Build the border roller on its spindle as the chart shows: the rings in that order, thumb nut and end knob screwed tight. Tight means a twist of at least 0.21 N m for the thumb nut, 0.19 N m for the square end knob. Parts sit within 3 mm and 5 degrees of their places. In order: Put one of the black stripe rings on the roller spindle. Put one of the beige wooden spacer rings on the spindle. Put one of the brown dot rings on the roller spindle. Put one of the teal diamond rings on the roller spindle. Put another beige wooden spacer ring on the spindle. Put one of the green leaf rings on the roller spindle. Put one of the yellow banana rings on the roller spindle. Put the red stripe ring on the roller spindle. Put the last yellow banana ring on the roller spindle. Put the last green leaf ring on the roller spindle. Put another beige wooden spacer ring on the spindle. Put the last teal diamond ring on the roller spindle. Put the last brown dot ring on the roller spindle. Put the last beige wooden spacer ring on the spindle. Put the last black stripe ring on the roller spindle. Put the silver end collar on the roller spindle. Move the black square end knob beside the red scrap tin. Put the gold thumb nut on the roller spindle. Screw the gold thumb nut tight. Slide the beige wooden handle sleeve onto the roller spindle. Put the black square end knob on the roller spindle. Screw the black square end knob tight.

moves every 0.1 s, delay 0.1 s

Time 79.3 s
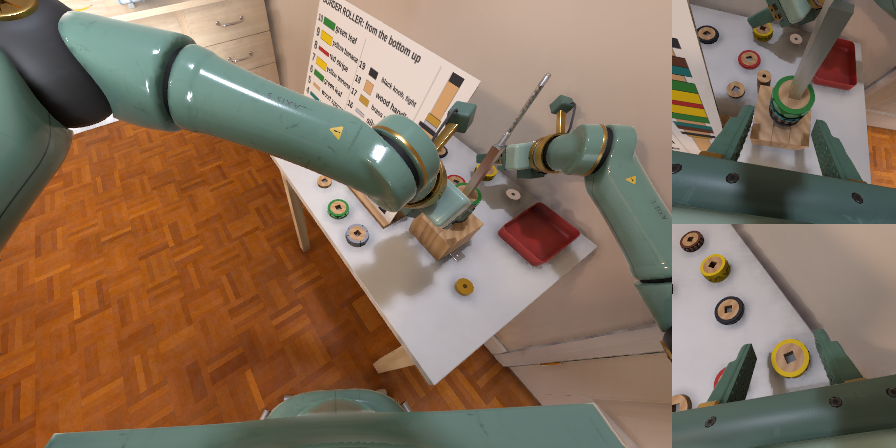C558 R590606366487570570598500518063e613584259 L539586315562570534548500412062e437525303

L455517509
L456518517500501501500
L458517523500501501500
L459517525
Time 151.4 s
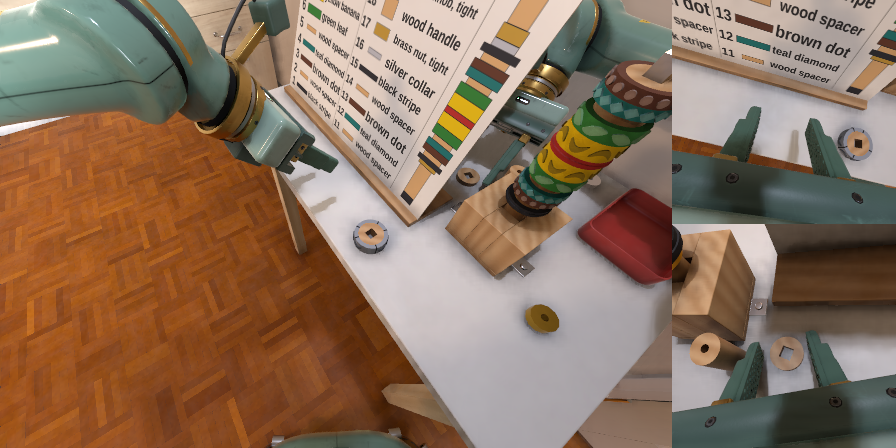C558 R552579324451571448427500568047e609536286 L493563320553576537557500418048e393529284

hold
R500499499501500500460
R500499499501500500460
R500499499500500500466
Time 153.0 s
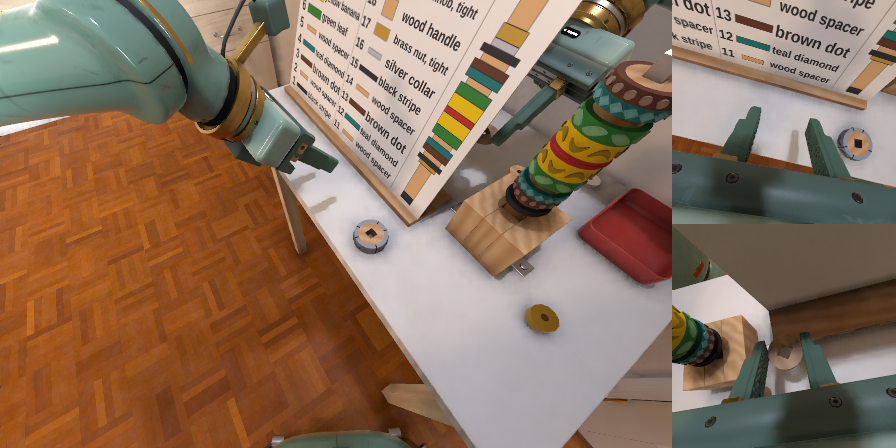C558 R545550321437571469455499589035e617529278 L493563320553576537557500418048e393529284

R506455490500520500500
R511453489499519501500
R515452487499519501500
R518451487500519500500
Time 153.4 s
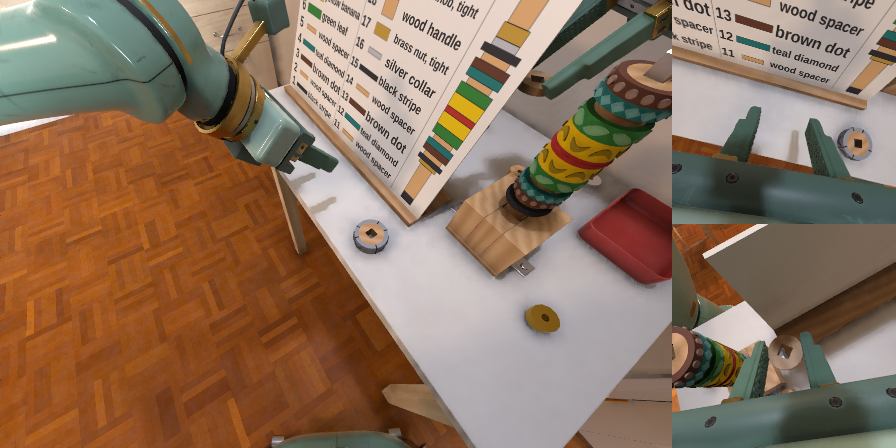C558 R551528315430571491487499599035e624524269 L493563320553576537557500418048e393529284

R519451486500519500500
R520451485500518500500
R520451484500518500500
R518450483500519500500
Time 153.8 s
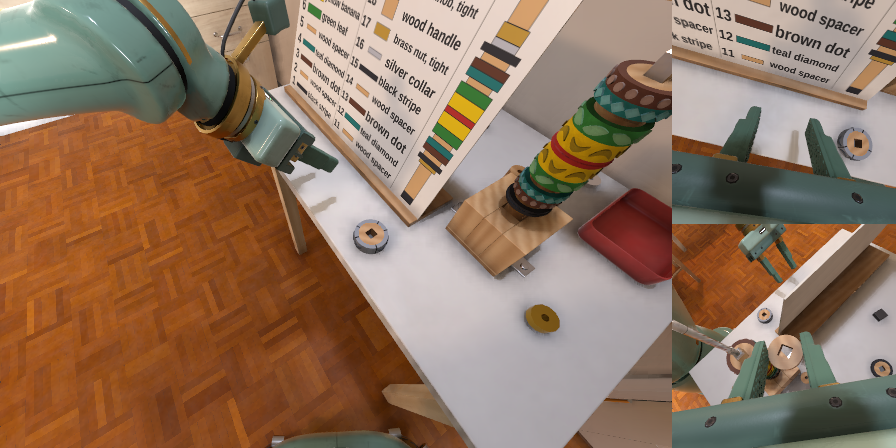C558 R559509310430571509511499599035e628518261 L493563320553576537557500418048e393529284

R511451480500519500500
R502454478500518500500e497478494
R489466479500515500500e496481497
R479481481500511500500e495486501
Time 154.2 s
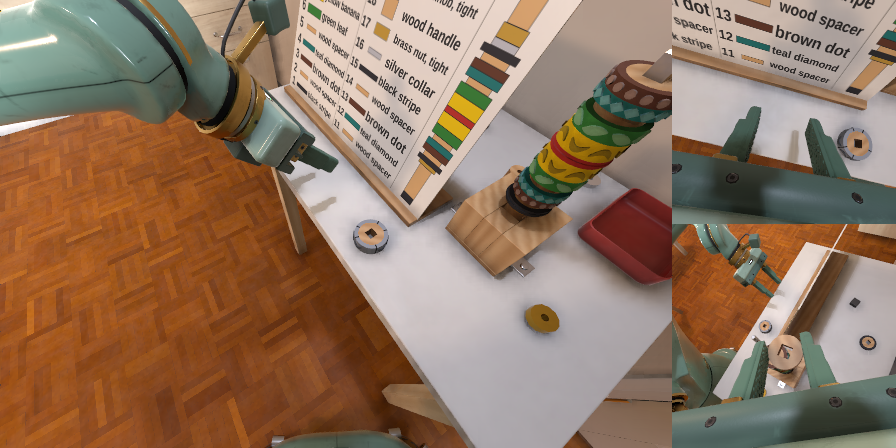C558 R560491302435571527537499593035e627511259 L493563320553576537557500418048e393529284

R480496487500506500500
R486504492
R494504496
R498501498
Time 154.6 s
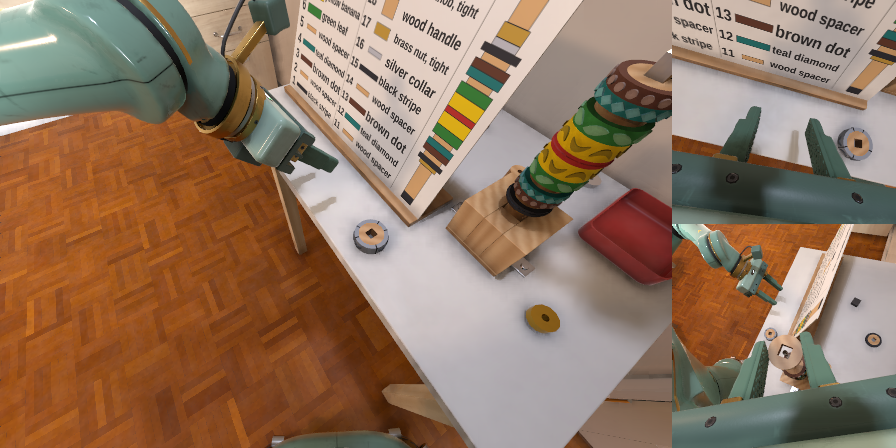C558 R553490298436571530542499591035e626509259 L493563320553576537557500418048e393529284

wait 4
R500500499
hold
R501500499
hold
hold
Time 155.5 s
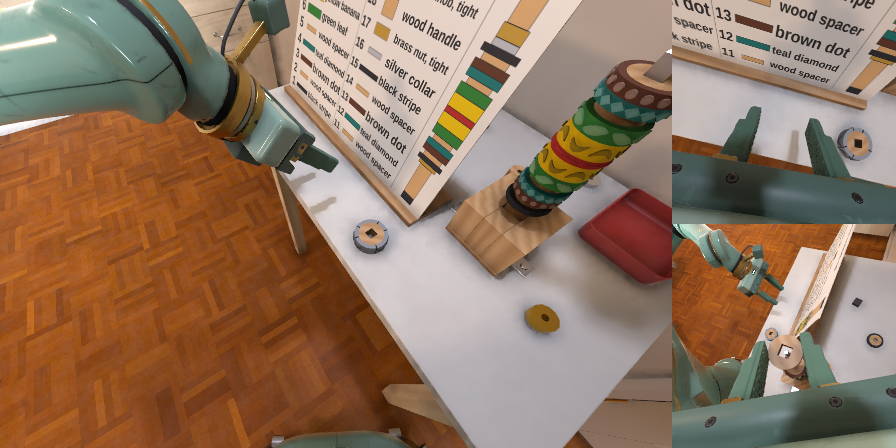C558 R554491298436571530542499591035e626509259 L493563320553576537557500418048e393529284

hold
R497504499
R496509499
R497511499
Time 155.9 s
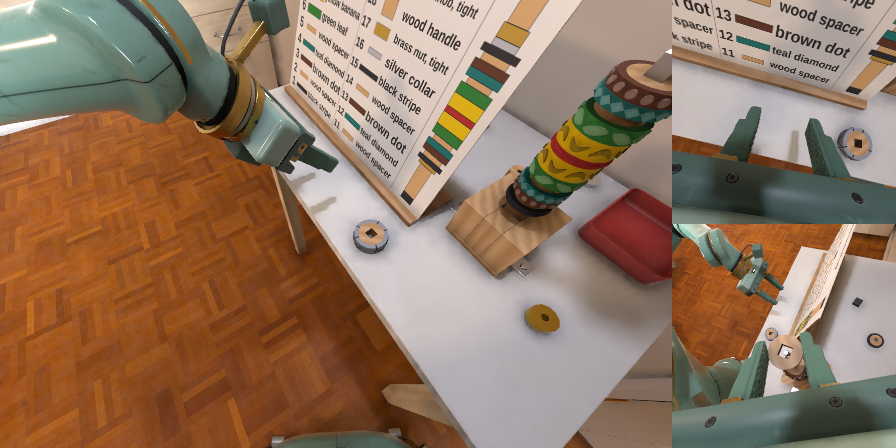C558 R552493298436571530542499591035e627510259 L493563320553576537557500418048e393529284

R499512499
R500525499
R501538500
R501543499
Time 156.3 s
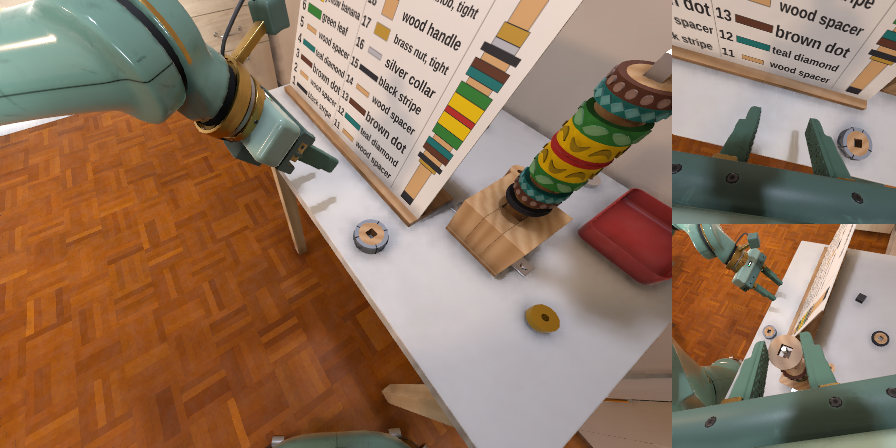C558 R552504298436571530542499591035e630517254 L493563320553576537557500418048e393529284

R500541499
R500530499
R500520499
R500515499
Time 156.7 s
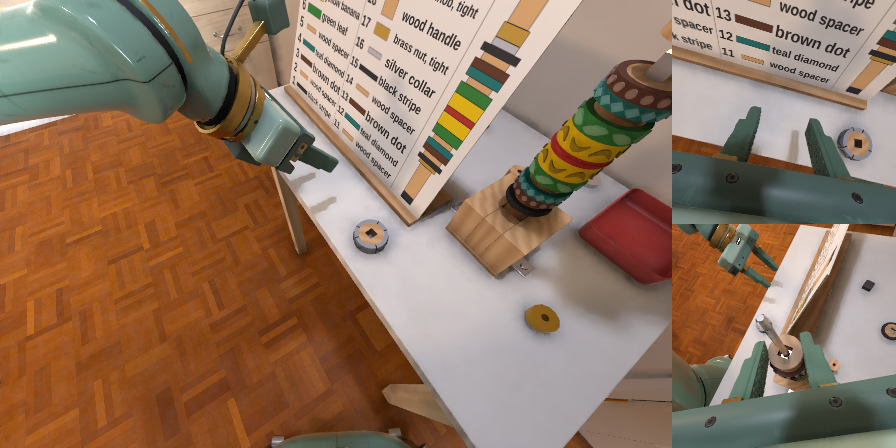C558 R552518298436571530542499591035e634523248 L493563320553576537557500418048e393529284

R500513499500501500500
R500508499
hold
hold
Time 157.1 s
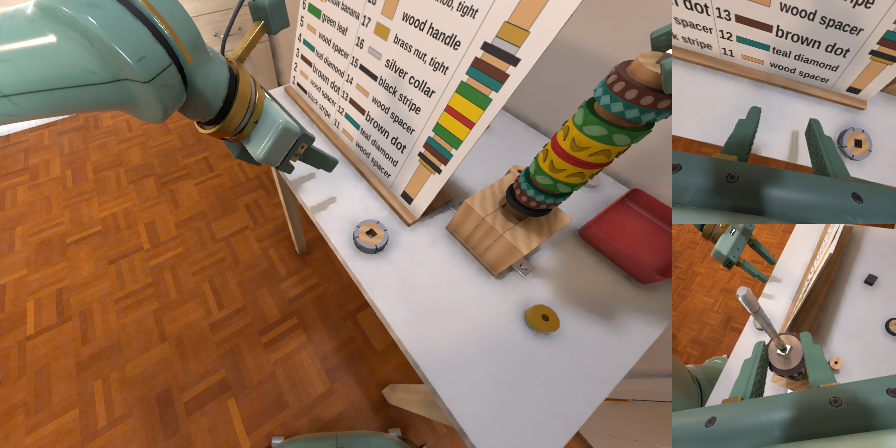C558 R552522298436571531543499590035e635525245 L493563320553576537557500418048e393529284

R500499499500500500515
R501499499
R507496497
R515493496
R526491500
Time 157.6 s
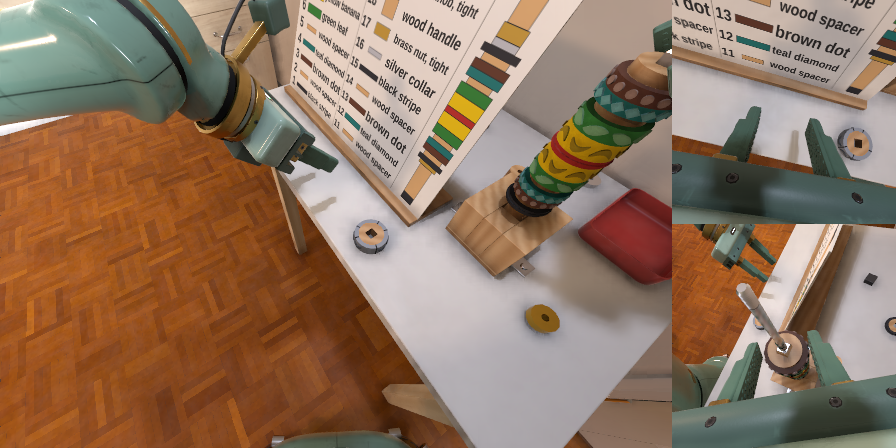C558 R554521297436571531543500590050e635525243 L493563320553576537557500418048e393529284

R533492507
R532501523500502499500
R527512538499506497513
R516525545498511496500
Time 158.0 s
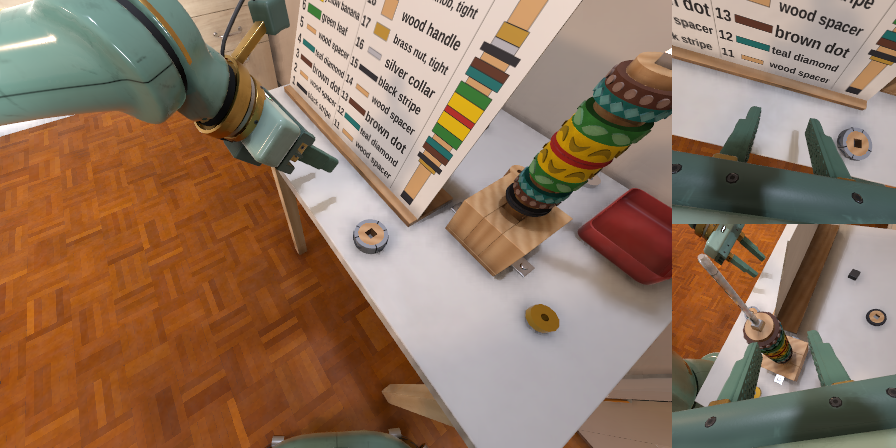C558 R569521306438572532546499589063e635526242 L493563320553576537557500418048e393529284

R506533545497516496500
R499537543498517496500e497500516
R496538542499515497500
R496537542501513499500
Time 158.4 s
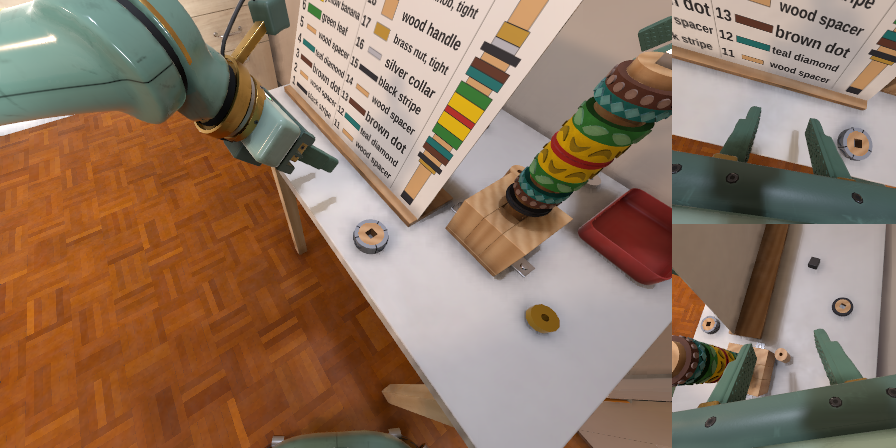C558 R570534323449576541562500578063e634527249 L493563320553576537557500418048e393529284

R496538543501512501500
R495537543502511501500
R495536543503510501500
R496536543503508502500
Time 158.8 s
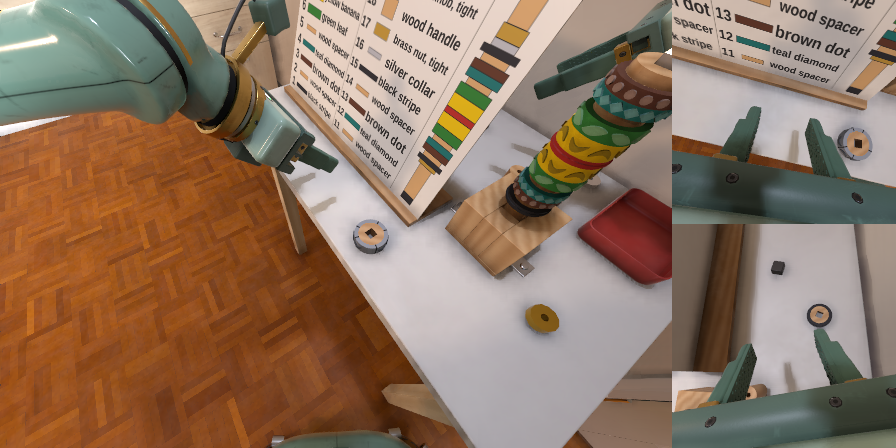C558 R568550342456575550574500567063e630531258 L493563320553576537557500418048e393529284

R497536541503508502500
R497533536503507501500e490509519
R497528529503505501500
R498521520502503501500
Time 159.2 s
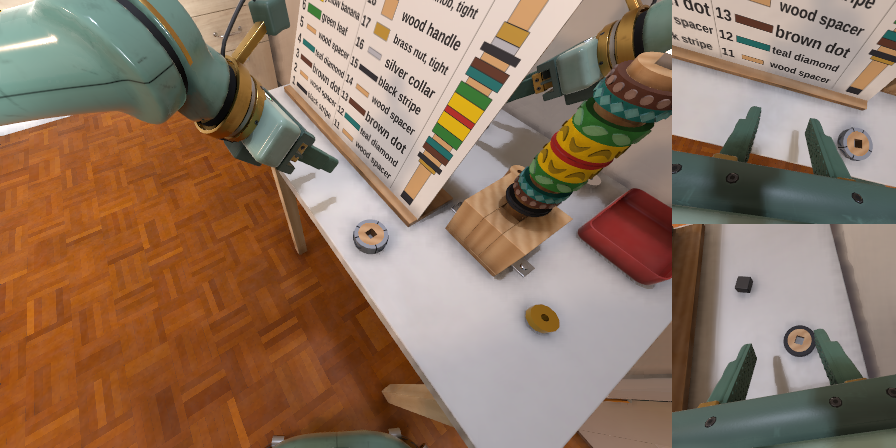C558 R567566360459572557581500559063e626535267 L493563320553576537557500418048e393529284

R499515512502502501500
R499507505
R499502501
hold
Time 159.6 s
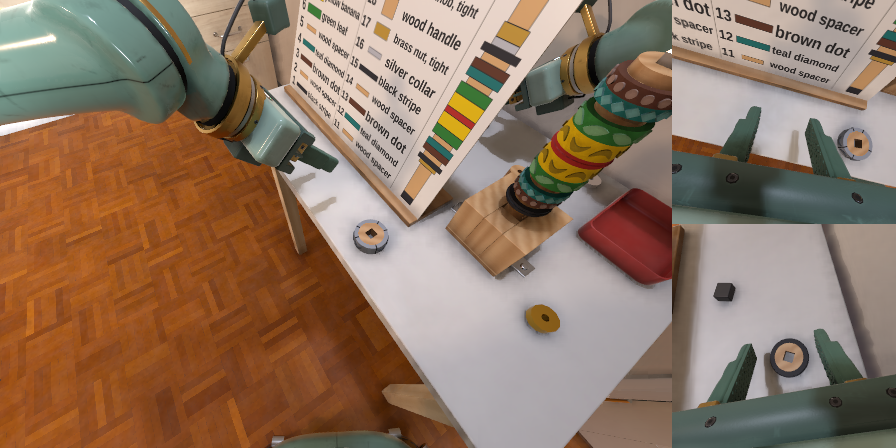C558 R566570363460570559582500557063e625537268 L493563320553576537557500418048e393529284

hold
R500514499
R499527499
R500523500500501500500
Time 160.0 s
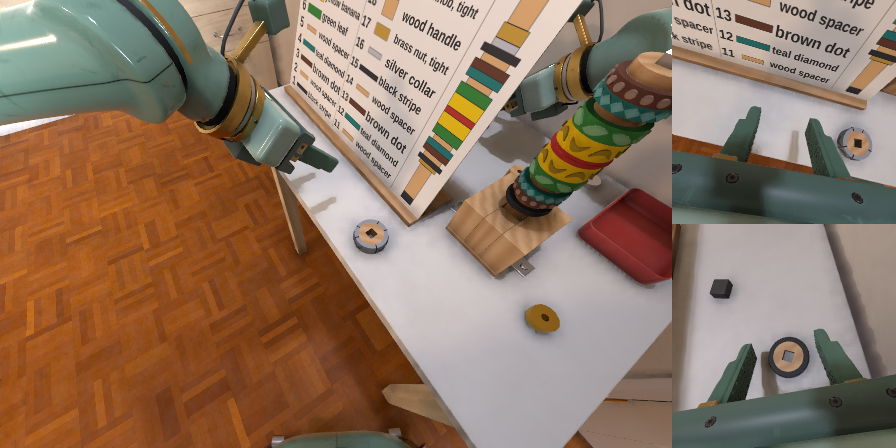C558 R566576363460570558582500557063e625539268 L493563320553576537557500418048e393529284

R500510500
R500502499500500500500
hold
hold
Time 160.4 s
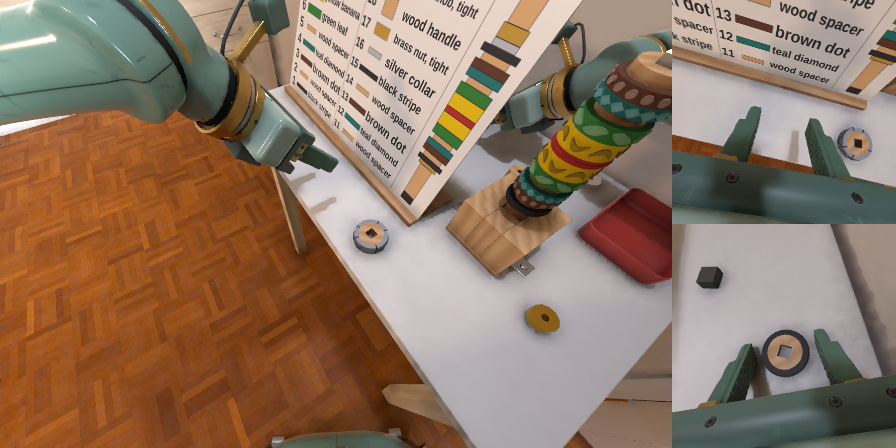C558 R566579363460570559582500557063e625540268 L493563320553576537557500418048e393529284

R500500499500500500460
R500499499500500500460
R499500499500500500460
R500500500500500500490
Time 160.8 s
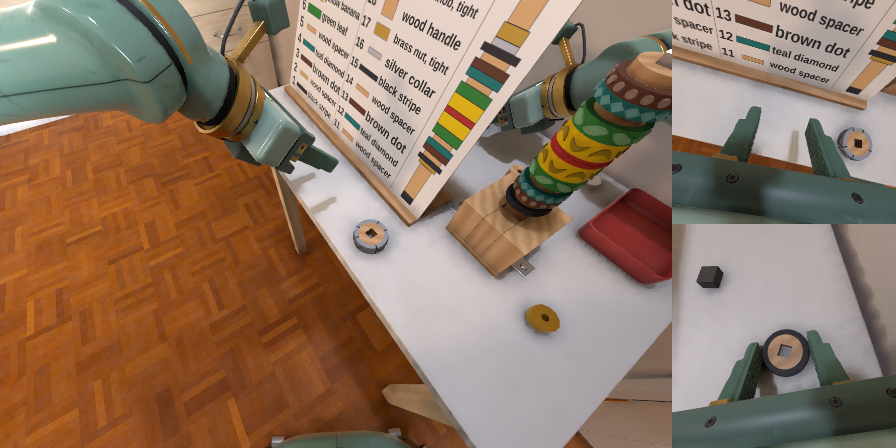C558 R566579363460570559582500557049e625540268 L493563320553576537557500418048e393529284

R500499499500500500490
R500496499500500500490
R500492498
R500484495
R501477490
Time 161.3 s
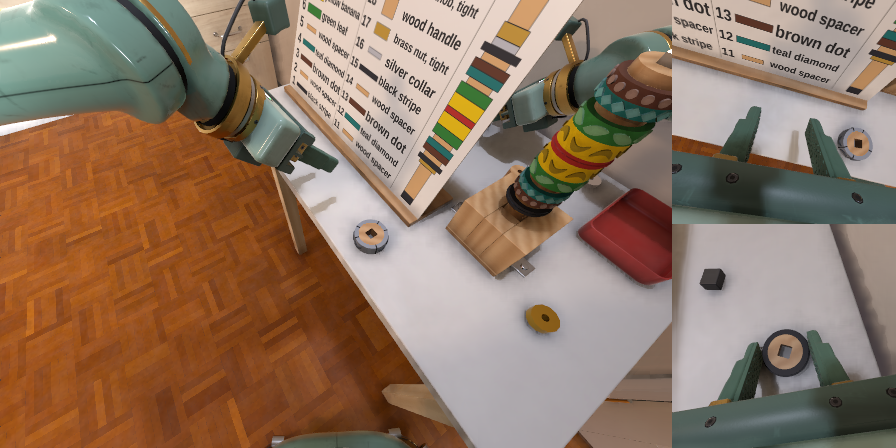C558 R566576362460570559582500557049e625539267 L493563320553576537557500418048e393529284

R501470482
R501466474
R502463469
R502462466
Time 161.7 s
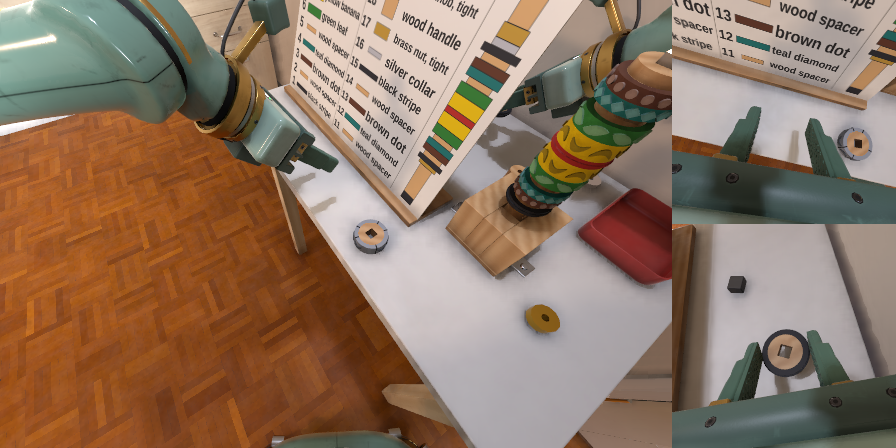C558 R567560350460570559583499556049e629534261 L493563320553576537557500418048e393529284

R501461464499498500500
R500461463
R500460464500498500500
R500459465500498500500
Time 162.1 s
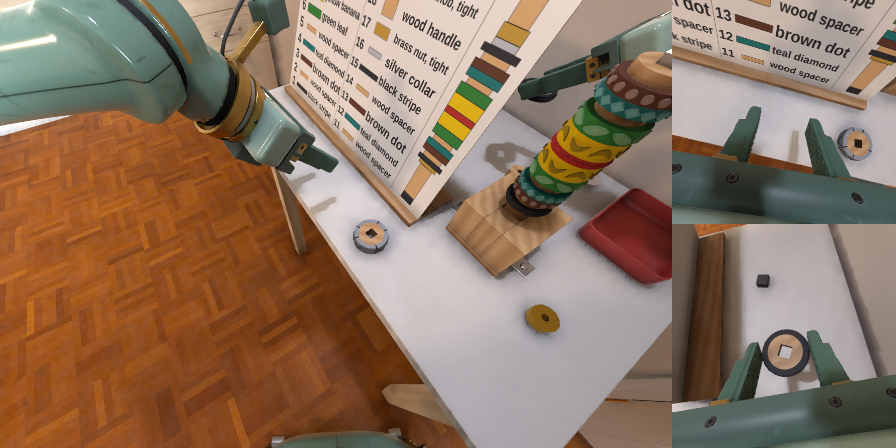C558 R567545337459570559582499558049e633530251 L493563320553576537557500418048e393529284

R499458468499497500500
R498456471499496500500
R497453474499496500500e500487501
R495451477500495500500e497485507
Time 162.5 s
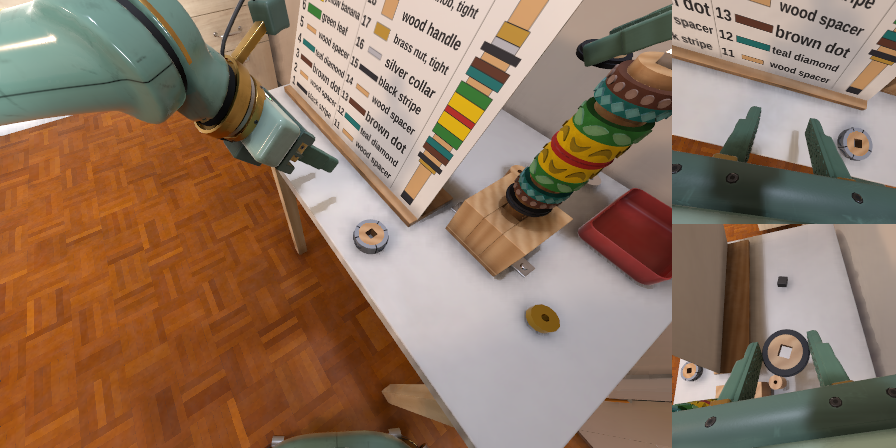C558 R567524323457571556578499562049e634526249 L493563320553576537557500418048e393529284

R493450481500494500500e494484514
R492450484500493500500e490482517
R490449484500492500500e488477519
R488450482500491500500e487475518
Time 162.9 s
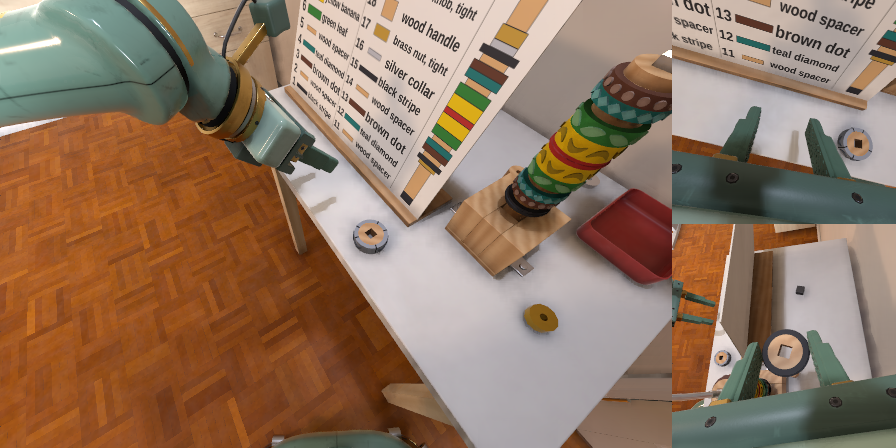C558 R563503316451571551571499570049e630518256 L493563320553576537557500418048e393529284

R484455477500488500500
R481462471500486500500
R482475467500487500500
R484488467500489501500
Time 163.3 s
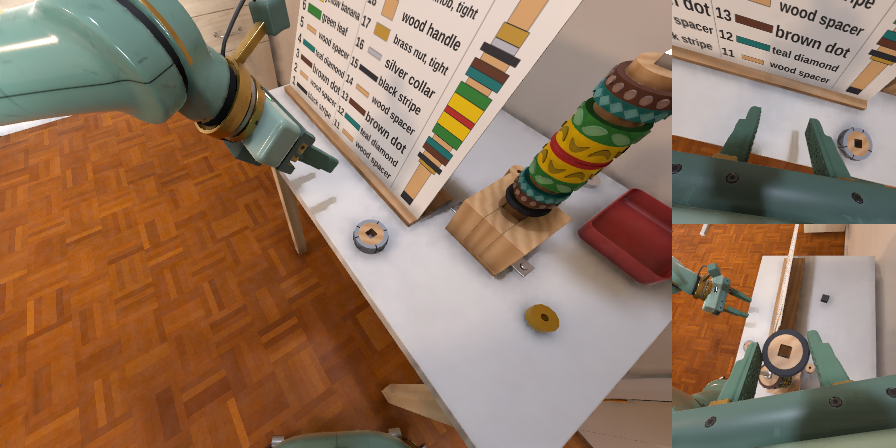C558 R556489303443571541557499582049e625509260 L493563320553576537557500418048e393529284

R488499475500492501500
R493505485500495500500
R497505493500497500500
R499502498
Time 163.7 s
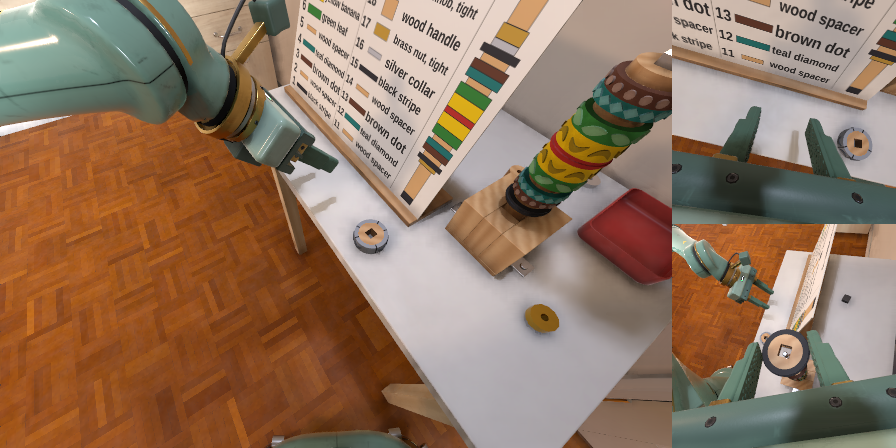C558 R553491298440571537551499586049e626510260 L493563320553576537557500418048e393529284

hold
hold
R498505499
R497509499
R498509500
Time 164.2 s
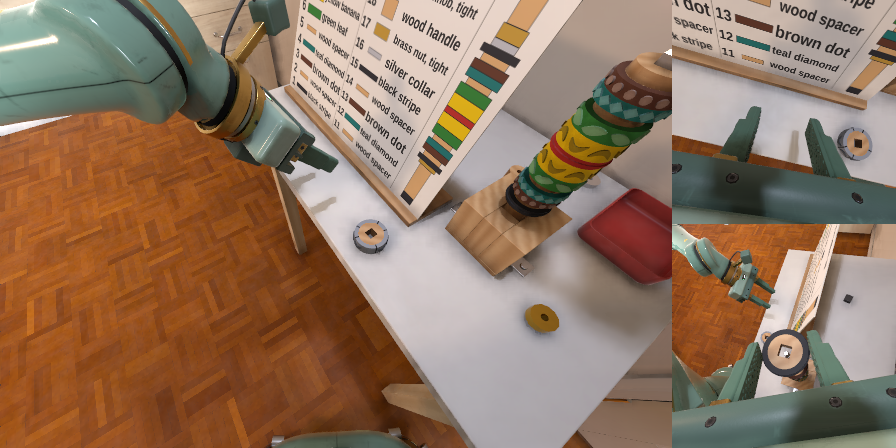C558 R553492298440571537551499586049e627511259 L493563320553576537557500418048e393529284

R499510499
R500520499
R501532499
R501540499
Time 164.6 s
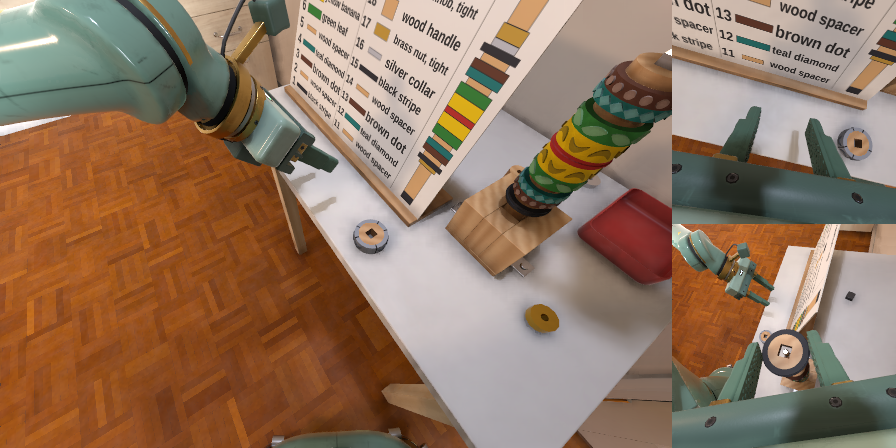C558 R552500298440571537551499586049e630516256 L493563320553576537557500418048e393529284

R500541499
R500532499
R500522499
R500515499
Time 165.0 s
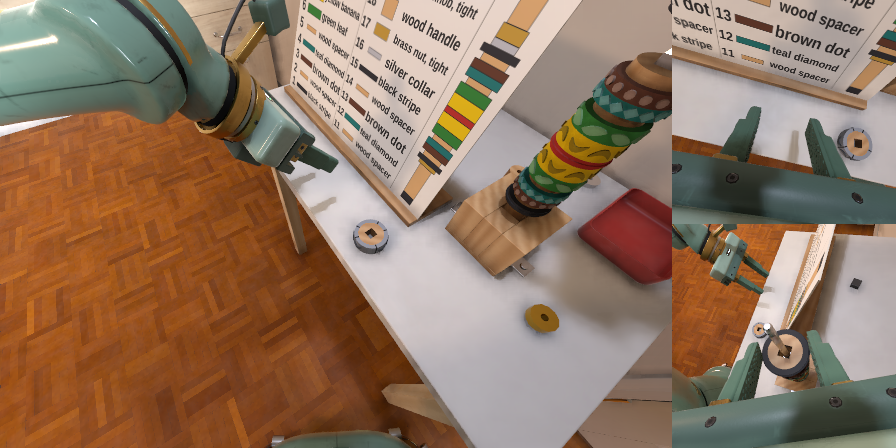C558 R552516298440570537551499586049e633523248 L493563320553576537557500418048e393529284

R500511499
R500506499
hold
hold
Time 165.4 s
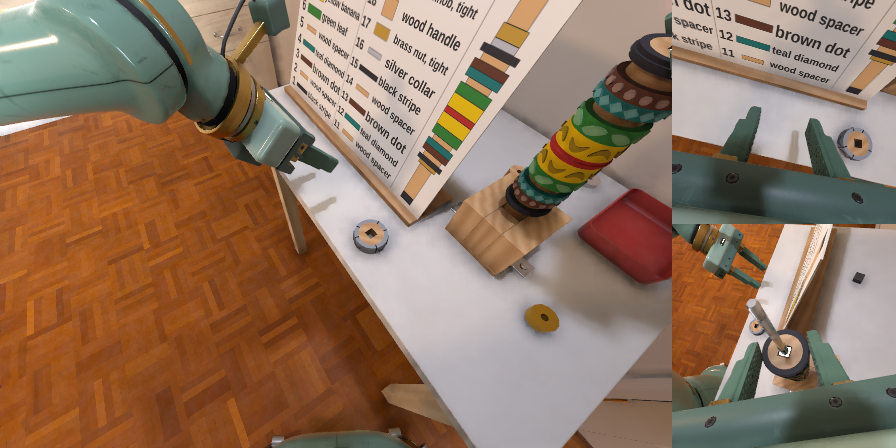C558 R552520298440571537551499586049e634524246 L493563320553576537557500418048e393529284

hold
R500499499500500500515
R501499499500500500514
R507497496500501500500
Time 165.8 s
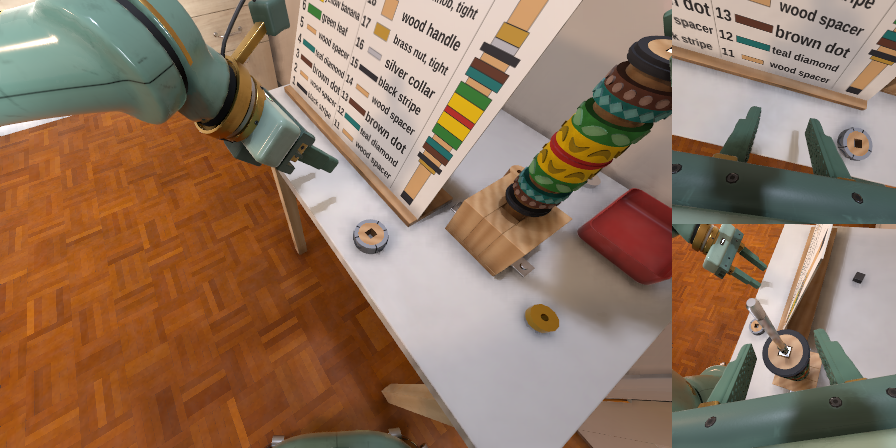C558 R553520298440571537551499586063e634524246 L493563320553576537557500418048e393529284

R515495493
R526496493500504500500
R535501497500508500500
R540513507499513499500
